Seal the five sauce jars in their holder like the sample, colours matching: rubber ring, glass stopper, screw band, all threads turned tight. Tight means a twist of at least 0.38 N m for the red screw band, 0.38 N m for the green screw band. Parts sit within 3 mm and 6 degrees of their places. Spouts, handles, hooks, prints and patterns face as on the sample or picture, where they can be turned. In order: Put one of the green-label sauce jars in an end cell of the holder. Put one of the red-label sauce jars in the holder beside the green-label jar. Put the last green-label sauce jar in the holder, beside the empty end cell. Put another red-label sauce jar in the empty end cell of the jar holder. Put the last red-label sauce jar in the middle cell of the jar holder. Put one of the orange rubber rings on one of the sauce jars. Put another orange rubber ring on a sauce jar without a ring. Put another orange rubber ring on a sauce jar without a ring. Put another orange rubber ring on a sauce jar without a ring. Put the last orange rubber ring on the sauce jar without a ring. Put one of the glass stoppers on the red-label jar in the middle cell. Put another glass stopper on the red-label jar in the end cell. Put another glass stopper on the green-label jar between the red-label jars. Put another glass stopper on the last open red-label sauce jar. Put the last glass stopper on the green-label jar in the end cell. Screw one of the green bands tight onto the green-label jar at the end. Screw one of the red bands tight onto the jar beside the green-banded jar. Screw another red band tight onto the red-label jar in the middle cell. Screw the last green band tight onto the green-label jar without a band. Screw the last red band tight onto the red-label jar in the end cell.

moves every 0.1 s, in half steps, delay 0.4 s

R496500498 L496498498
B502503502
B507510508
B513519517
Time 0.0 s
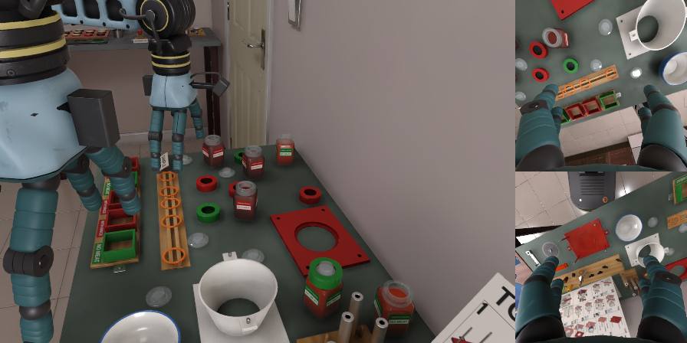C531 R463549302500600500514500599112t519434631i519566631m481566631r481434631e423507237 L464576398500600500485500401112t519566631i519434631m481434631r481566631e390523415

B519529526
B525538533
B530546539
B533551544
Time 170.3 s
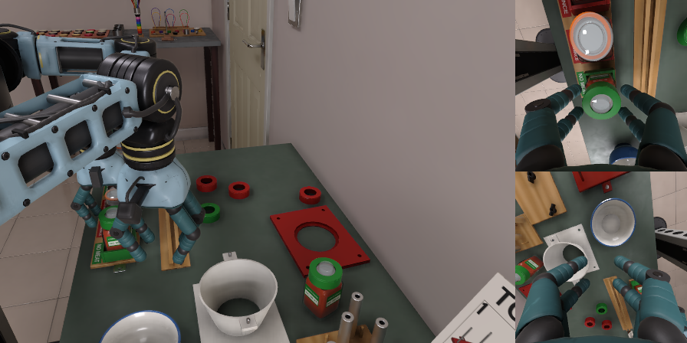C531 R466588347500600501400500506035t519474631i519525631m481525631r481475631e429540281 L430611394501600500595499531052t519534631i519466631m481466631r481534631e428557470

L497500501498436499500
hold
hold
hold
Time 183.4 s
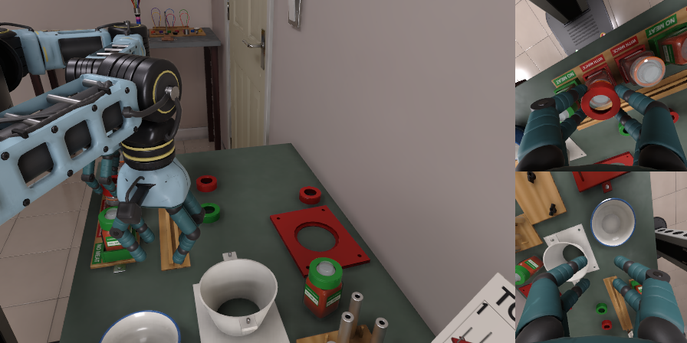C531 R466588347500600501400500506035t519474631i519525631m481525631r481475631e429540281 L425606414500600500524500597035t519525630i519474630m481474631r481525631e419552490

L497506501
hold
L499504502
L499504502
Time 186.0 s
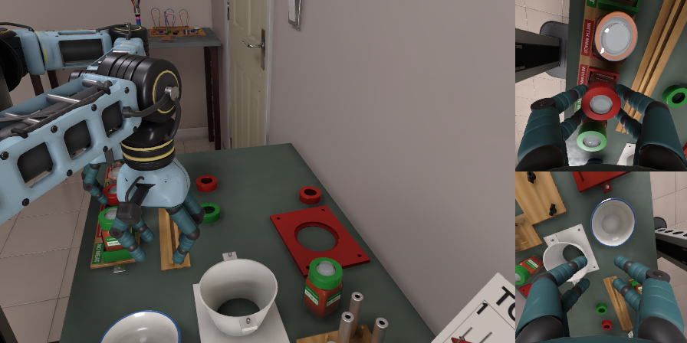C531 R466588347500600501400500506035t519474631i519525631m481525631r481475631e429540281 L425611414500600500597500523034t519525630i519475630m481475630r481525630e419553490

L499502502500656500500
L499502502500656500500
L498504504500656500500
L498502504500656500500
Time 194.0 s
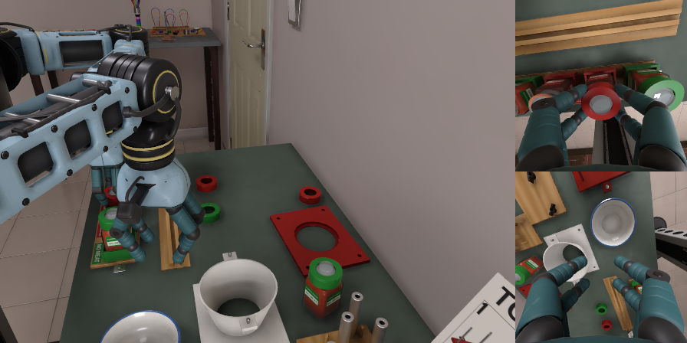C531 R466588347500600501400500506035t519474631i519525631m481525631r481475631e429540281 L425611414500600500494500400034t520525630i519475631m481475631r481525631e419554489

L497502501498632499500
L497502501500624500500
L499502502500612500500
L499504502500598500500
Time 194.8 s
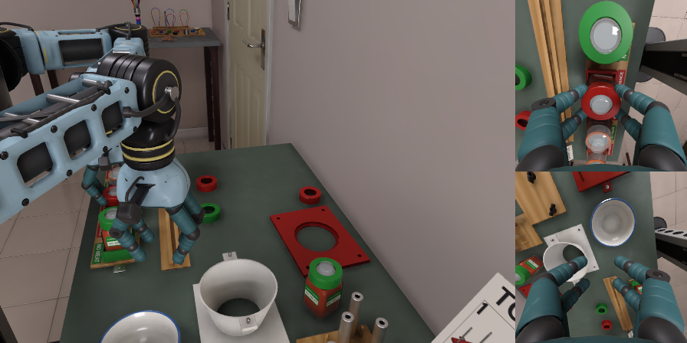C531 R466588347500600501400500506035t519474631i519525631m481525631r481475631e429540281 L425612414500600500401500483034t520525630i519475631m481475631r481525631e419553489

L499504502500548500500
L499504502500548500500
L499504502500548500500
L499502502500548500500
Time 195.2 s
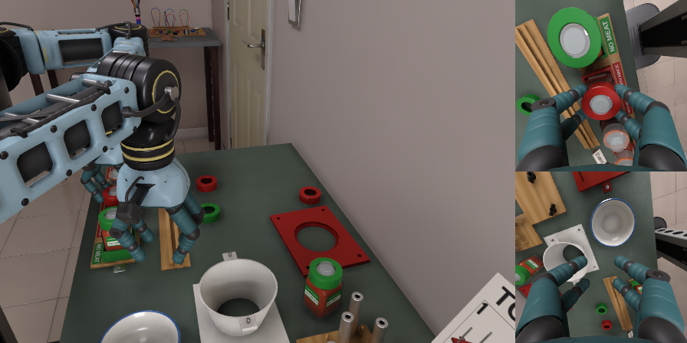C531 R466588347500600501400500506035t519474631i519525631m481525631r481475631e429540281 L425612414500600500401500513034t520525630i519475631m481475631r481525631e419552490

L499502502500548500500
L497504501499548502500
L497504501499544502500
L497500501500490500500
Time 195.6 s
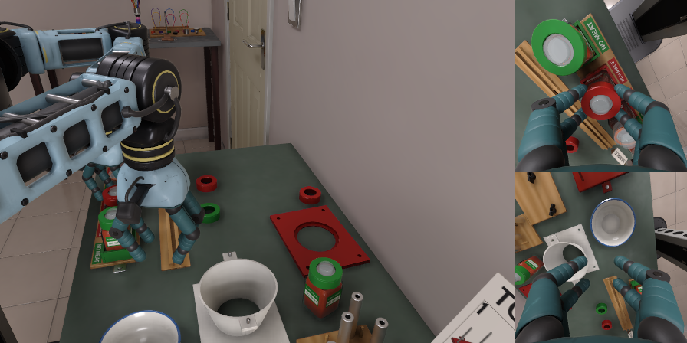C531 R466588347500600501400500506035t519474631i519525631m481525631r481475631e429540281 L425612414500600500408500539034t520524630i519475631m481475630r481525631e419552490

hold
hold
hold
hold
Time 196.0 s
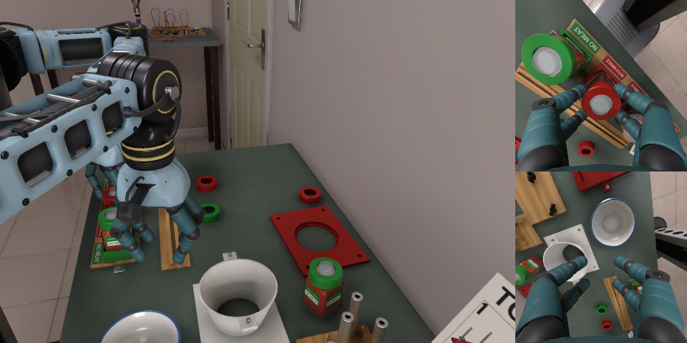C531 R466588347500600501400500506035t519474631i519525631m481525631r481475631e429540281 L426612414500600500416500554033t521524630i519475631m481476630r481525631e419552490

Lt498484496i500526491m500524492r500475491
Lt498486496i500524492m500523493r500477492
Lt499487496i500522492m500521493r500478492
L499498502t499494499i500513497m500512497r500488497
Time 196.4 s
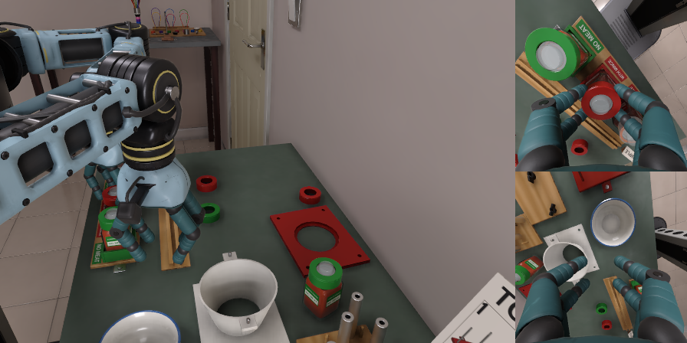C531 R466588347500600501400500506035t519474631i519525631m481525631r481475631e429540281 L425612414500600500411500546034t520525630i519474631m481475631r481525631e419552490

L499494502t499504501i500499500m500498500r500502500
L499486502t499509500i500492500m500491500r500508500
L497476501500496500500t499509500i500491500m500490500r500509500
L497462501500486500500i500492500r500508500
L501454503500462500500t500502500i500497500m500497500r500503500
L507450508500424500500
L518454513500390500500t500499500
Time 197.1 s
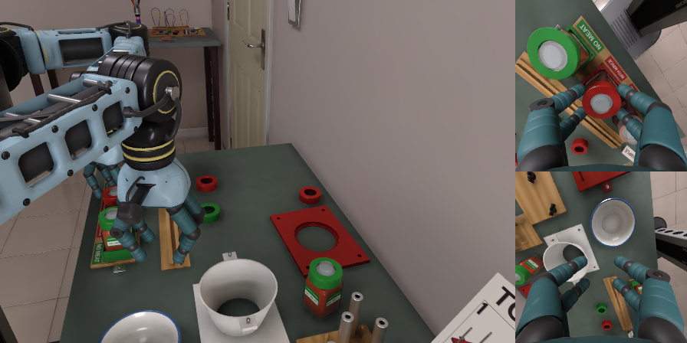C531 R466588347500600501400500506035t519474631i519525631m481525631r481475631e429540281 L426611414500600500411500546045t519531631i519470631m481470631r481530631e419552490

L528464521500366500500
L536476527500354500500
L543488530498350499500e484486519
L545498531499350497500
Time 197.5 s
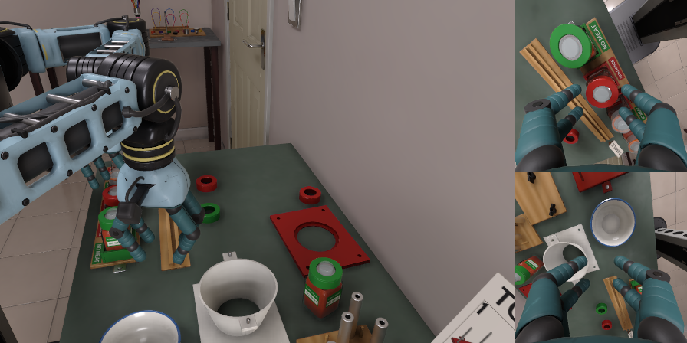C531 R466588347500600501400500506035t519474631i519525631m481525631r481475631e429540281 L426604414500600500403500523053t519535631i519465631m481466631r481535631e419549490

L547504532501350498500
L545510531500350500500
L547514532500348500500
L544516533500348500500
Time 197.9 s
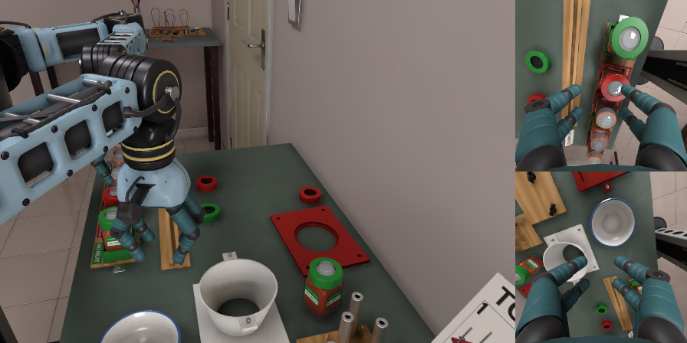C531 R466588347500600501400500506035t519474631i519525631m481525631r481475631e429540281 L433600418500600500419500441052t519534631i519465631m481466631r481535631e417546493

L544518533501348498500
L545518531501350498500
L545518531501350498500e494498508
L545518531501350498500
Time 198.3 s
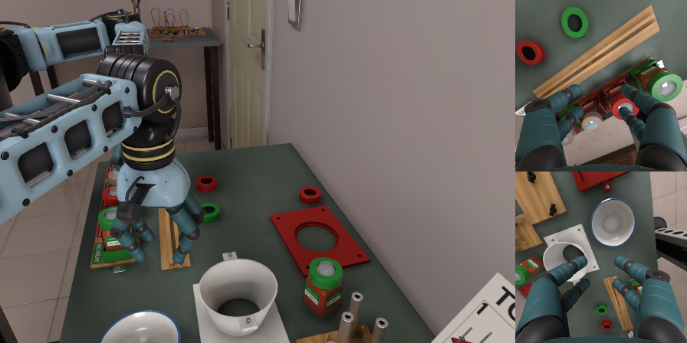C531 R466588347500600501400500506035t519474631i519525631m481525631r481475631e429540281 L441602423500600500486500401052t519534631i519465631m481466631r481535631e415547495

L545518531501348498500
L545518531500348500500
L543520530498348499500
L543520530498350499500
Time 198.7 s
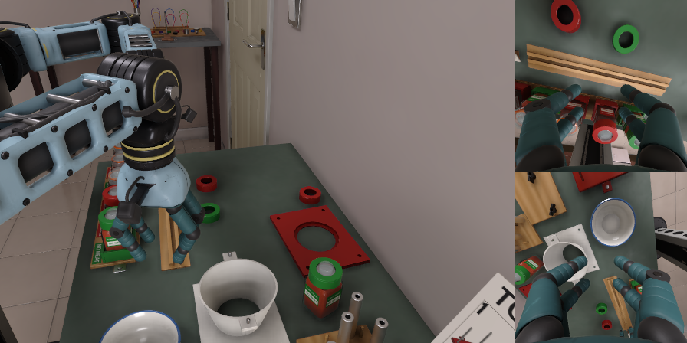C531 R466588347500600501400500506035t519474631i519525631m481525631r481475631e429540281 L448605428500600500562500421052t519534631i519465631m481466631r481535631e414547496

L543520530501350498500
L543522530501350498500
L541524529500348500500
L542526528500348500500e507510495
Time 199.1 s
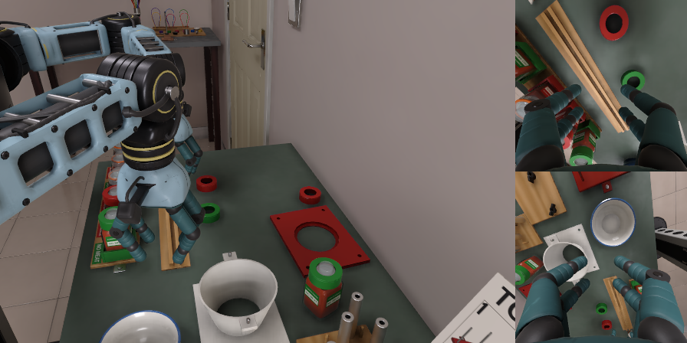C531 R466588347500600501400500506035t519474631i519525631m481525631r481475631e429540281 L455608432500600499600500491052t519534631i519465631m481466631r481535631e414549497

L540530527500348500500e505508494
L535534524501360498500
L528536521501386498500
L521532517501420498500
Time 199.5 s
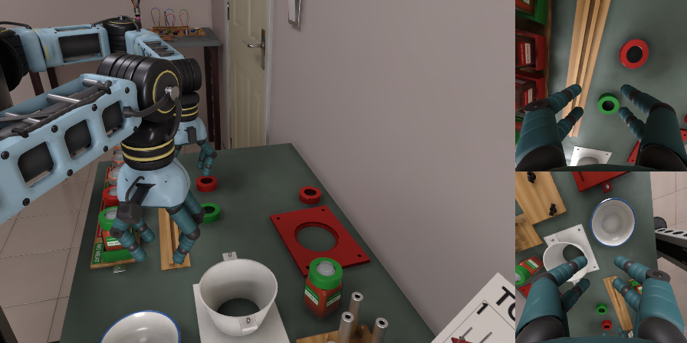C531 R466588347500600501400500506035t519474631i519525631m481525631r481475631e429540281 L462612437500600500576500565052t519534631i519465631m481466631r481535631e414551496

L513526511500454500500
L505520507
L501512503
hold
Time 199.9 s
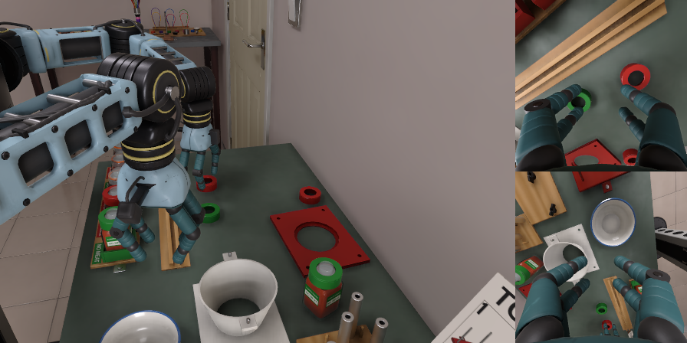C531 R466588347500600501400500506035t519474631i519525631m481525631r481475631e429540281 L467617440500600500525500597052t519534631i519465631m481466631r481535631e415552496

hold
hold
hold
B505498500
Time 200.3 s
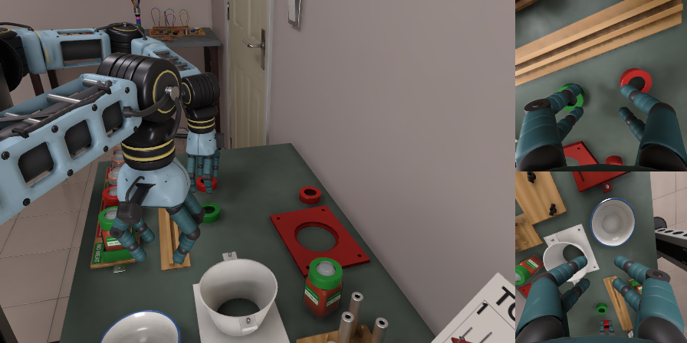C531 R466588347500600501400500506035t519474631i519525631m481525631r481475631e429540281 L468620441500600500510500599052t519534631i519465631m481466631r481535631e415554495

B516494500
B530489500
L507504499500500500500 B540486500
B547483501
B549482501
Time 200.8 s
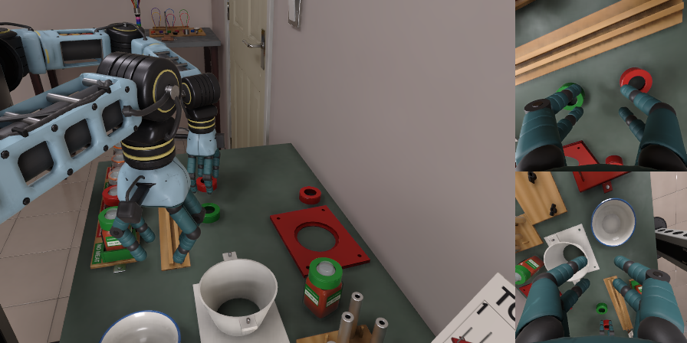C531 R468587347500600501400500506035t519474631i519525631m481525631r481475631e431540280 L470619441500600500511500599052t519534631i519465631m481466631r481535631e418554495

B546483500
B539486500
B528490500
B515495500
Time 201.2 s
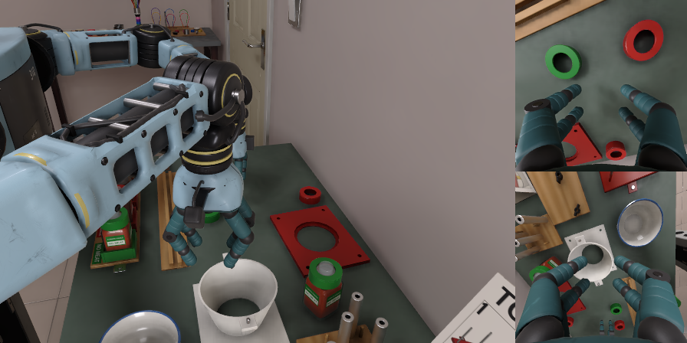C531 R490588345499600500400499506035t519474631i519525631m481525631r481475631e451540279 L491620439500600500510500599052t519534631i519465631m481466631r481535631e438554493

hold
hold
hold
hold
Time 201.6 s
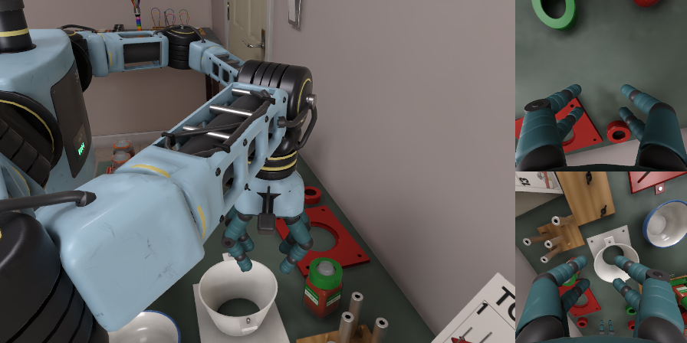C531 R503588343499600501400499506035t519474631i519525631m481525631r481475631e464540277 L505620437500600500511500599052t519534631i519465631m481466631r481535631e451553492

hold
hold
hold
hold
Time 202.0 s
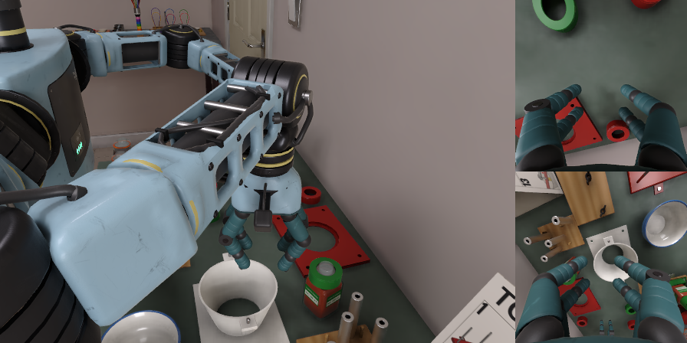C531 R501588344500600501400500506035t519474631i519525631m481525631r481475631e464540277 L503620437500600500510500599052t519534631i519465631m481466631r481535631e451554492

hold
hold
L504500502
L528496507
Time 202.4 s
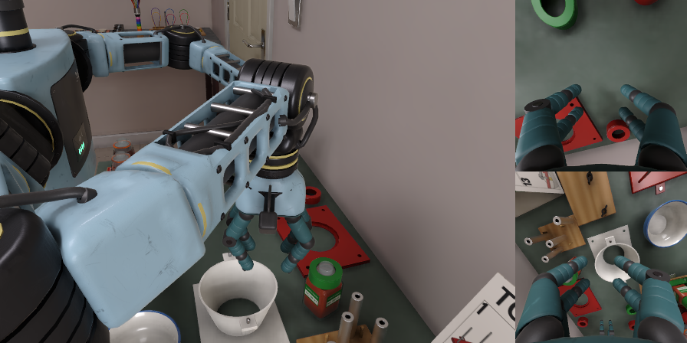C531 R502588344500600501400500506035t519474631i519525631m481525631r481475631e464540277 L504620437500600500510500599052t519534631i519465631m481466631r481535631e451554492

L557492515
L593490524
L616490531
L623492532
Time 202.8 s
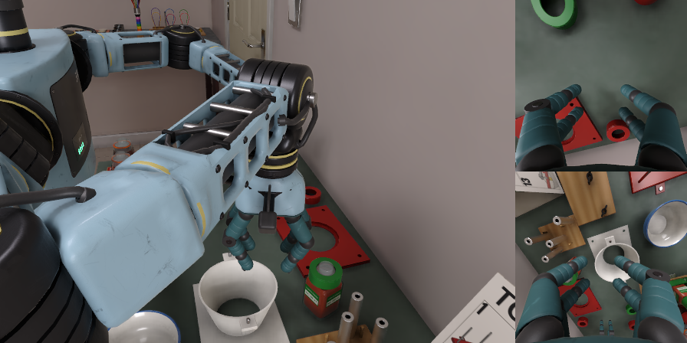C531 R502588344500600501400500506035t519474631i519525631m481525631r481475631e464540277 L505620437500600500510500599052t519534631i519465631m481466631r481535631e451554491

L615496530
L587506523
L559512516
L531512509
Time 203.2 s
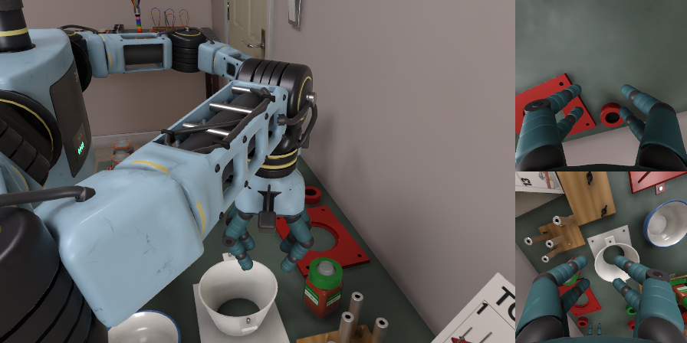C531 R502588344500600500400500506035t519474631i519525631m481525631r481475631e464540277 L521619441499600500510500599052t519534631i519465631m481466631r481535631e457554482

hold
hold
hold
hold
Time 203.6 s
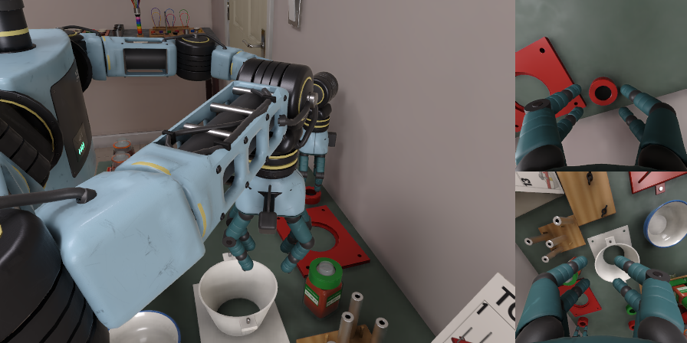C531 R502588344500600501400500506035t519474631i519525631m481525631r481475631e464540277 L533620444499600500511500599052t519534631i519465631m481466631r481535631e462556472

hold
L498516504
L498534504
L496550503
L496554503
L496544503
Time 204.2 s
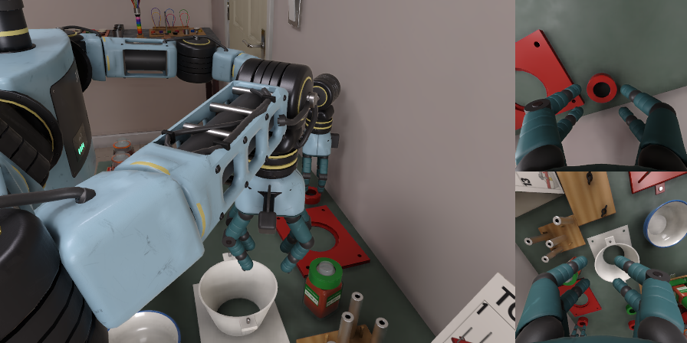C531 R502588344500600501400500506035t519474631i519525631m481525631r481475631e464540277 L533621444500600500510500599052t519534631i519465631m481466631r481535631e462556472

L497528501
L497514501
L497506501
hold
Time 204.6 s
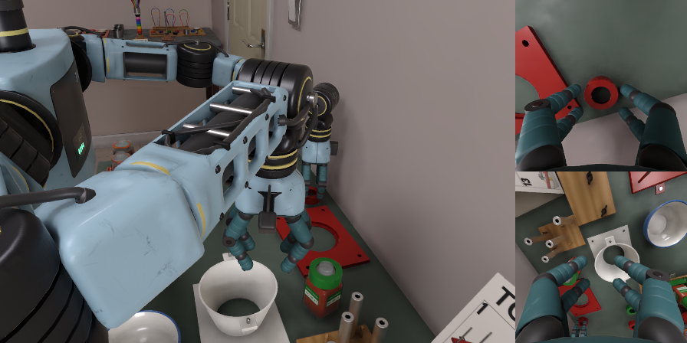C531 R502588344500600501400500506035t519474631i519525631m481525631r481475631e464540277 L533627444500600500510500599052t519534631i519465631m481466631r481535631e462559470

hold
hold
Lt500494500i500506500m500506500r500494500
Lt500488500i500512500m500512500r500488500
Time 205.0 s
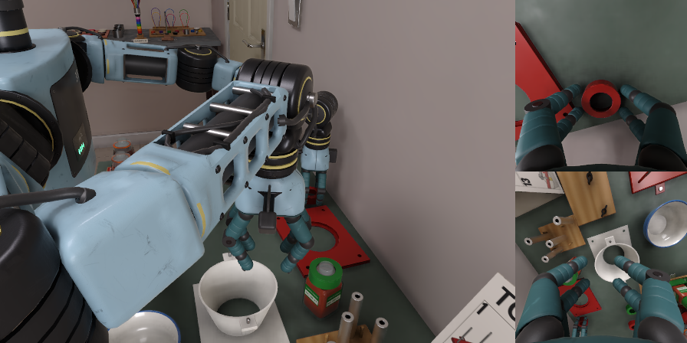C531 R502588344500600501400500506035t519474631i519525631m481525631r481475631e464540277 L533631445500600500510500599052t519534631i519465631m481466631r481535631e462561470

Lt500489500i500512500m500512500r500488500
Lt500497499i500506499m500505499r500494499
Lt500491497i500515495m500516495r500485495
Lt500483494i500527490m500527490r500474490
L496496500t500480492i500531487m500531487r500469487
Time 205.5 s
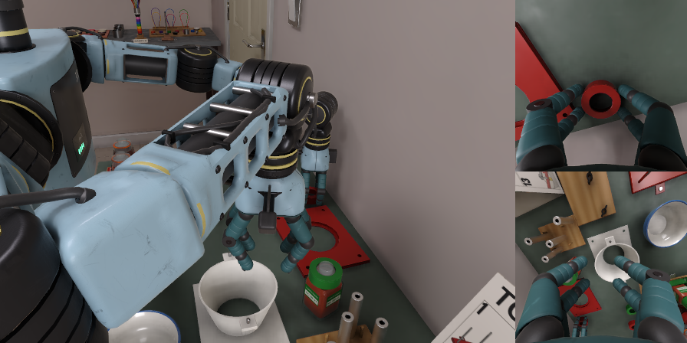C531 R502588344500600501400500506035t519474631i519525631m481525631r481475631e464540277 L533631445500600500510500599039t519527631i519472631m481472631r481528631e462561470

L491480500t499481493i500530488m500530488r500470488
L483460498500498500500t499482494
L456442494500492500500
L424430487500488500500
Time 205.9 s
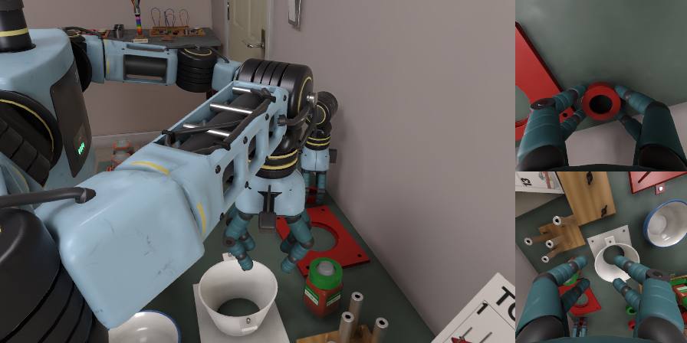C531 R502588344500600501400500506035t519474631i519525631m481525631r481475631e464540277 L533631445500600500510500599034t519525630i519474631m481474630r481526631e462561470

L397428482500486500500
L378432480499484502500
L372436479499484502500
L368438479499484502500
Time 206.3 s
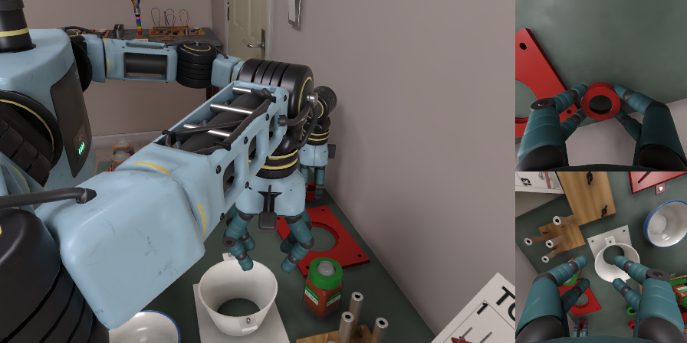C531 R502588344500600501400500506035t519474631i519525631m481525631r481475631e464540277 L530625444500600500508500600034t519524630i519474631m481474630r481525631e460557477

L368440477499484502500
L368440477499484502500e451466554
L368440477498484504500
L370442478500484504500
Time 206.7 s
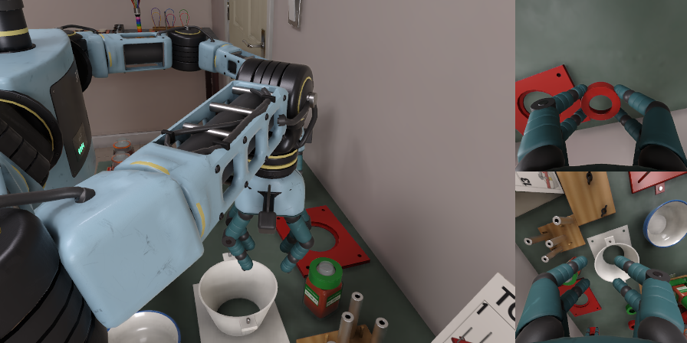C531 R502588344500600501400500506035t519474631i519525631m481525631r481475631e464540277 L513615441501600500500500600034t519524630i519474631m481474630r481525631e452552490

L377450479500486504500
L389462481501486503500
L413478486
L436492489
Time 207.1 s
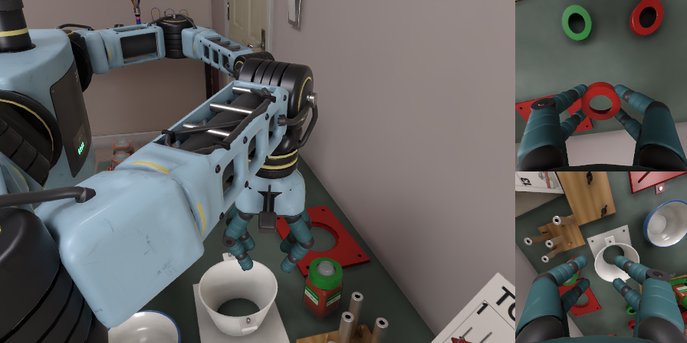C531 R502588344500600501400500506035t519474631i519525631m481525631r481475631e464540277 L496606438502600500493500600034t519524630i519474631m481474630r481525631e446548497

L462500495
L479502496
L489502499499500502500
L496500500
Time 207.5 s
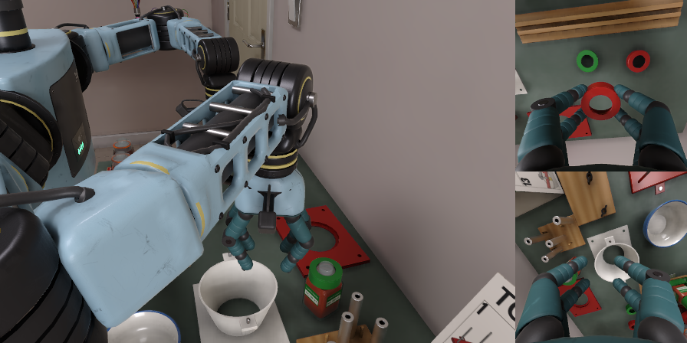C531 R502588344500600501400500506035t519474631i519525631m481525631r481475631e464540277 L477600434501600501485500599034t519524630i519474631m481474630r481525631e440545502

L497500501499500502500
hold
B499500500
B493502500
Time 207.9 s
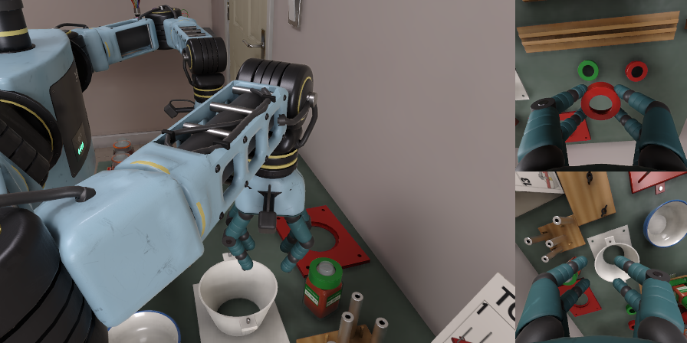C531 R502588344500600501400500506035t519474631i519525631m481525631r481475631e464540277 L474600434501600500485500599034t519524630i519474631m481474630r481525631e440545502

B481505500
B467508500
B455510500
B446512499
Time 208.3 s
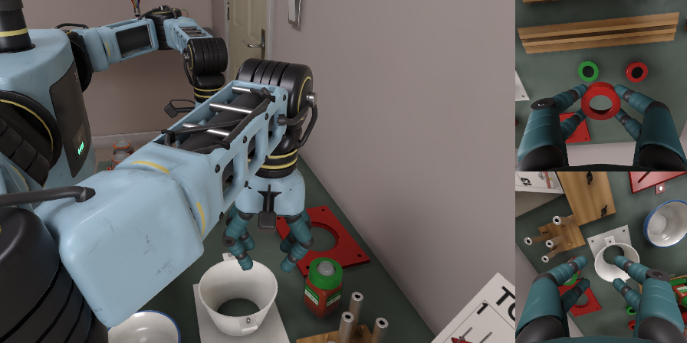C531 R502588344500600501400500506035t519474631i519525631m481525631r481475631e463540277 L474600434500600500485500599034t519524630i519474631m481474630r481525631e439545502

B440514499
B439515500
B441514500
B447512500
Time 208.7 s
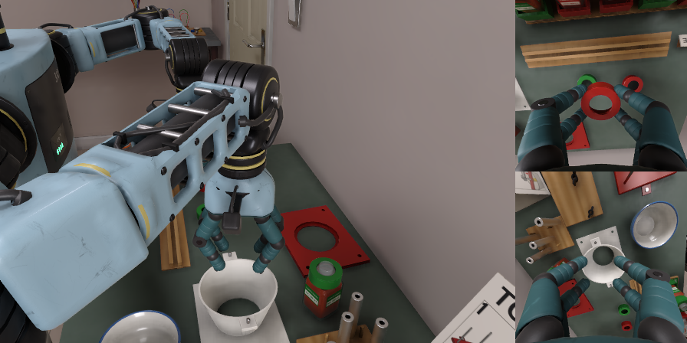C531 R486588343500600501400500506035t519474631i519525631m481525631r481475631e445540277 L458600433500600500485500599034t519524630i519474631m481474630r481525631e421545502

B456510500
B467508500
B480505499
hold
